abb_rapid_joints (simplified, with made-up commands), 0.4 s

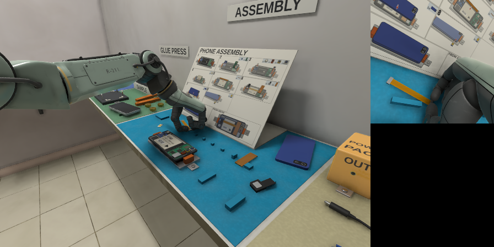R joints -36 12 78 -28 -64 50, 576 279 -3, 0 0 -100, 99 -12 0, 0, tips 22 42 129, 25 69 130, 8 52 86, -14 49 76. Torso joints 782. Camera 374 -263 301, 29 86 -43, 94 -34 -4
MoveAbsJ [-36.5,11.9,78.0,-27.5,-64.0,50.0], v10, fine, tool0;
g_MoveTo 0.0;
Set_thumb [22.4,41.8,128.6];
Set_index [24.6,68.8,130.0];
Set_middle [8.1,52.3,85.7];
Set_ring [-13.5,48.6,75.9];
Set_torso [781.7];

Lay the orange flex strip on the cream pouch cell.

MoveAbsJ [-36.5,11.7,80.4,-27.1,-66.0,48.8], v40, fine, tool0;
g_MoveTo 0.2;
Set_thumb [23.3,48.5,125.8];
Set_index [25.5,62.7,127.4];
Set_middle [8.1,52.4,78.9];
Set_ring [-13.5,49.7,70.9];
